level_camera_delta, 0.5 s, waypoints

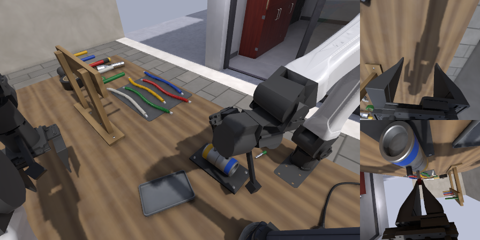R 80 392 333, -45 59 67, -84 -1 -55, 8. L -328 372 230, 1 100 1, -78 1 -62, 75. Camera 1285, -4 66 75, 100 6 0

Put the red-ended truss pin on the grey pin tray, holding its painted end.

R474456497488506500492
